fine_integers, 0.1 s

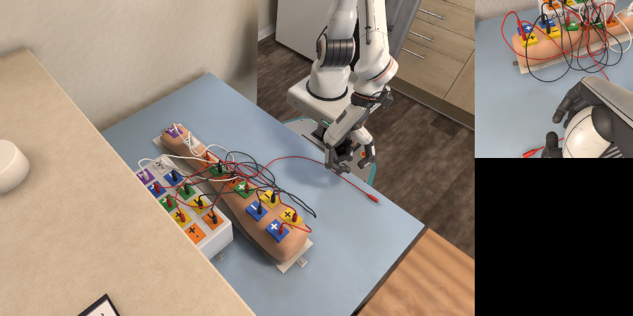R 413 359 98, 0 60 -80, 72 -55 -42, 8, tips 24 46 155, 25 88 157, 9 61 105, -14 57 94, -31 56 85. Base. Camera 1013 553 860, -39 -48 -79, -74 67 -3
41285,35928,9799,-23240,-9852,-3259,766,2429,4562,15453,2483,8778,15676,910,6138,10506,-1384,5666,9392,-3063,5574,8466,0,0,0

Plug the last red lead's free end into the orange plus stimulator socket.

39606,38240,8812,-22768,-13473,-3268,751,2431,4535,15450,2478,8728,15664,887,6166,10500,-1385,5667,9392,-3051,5585,8401,19,2,-2
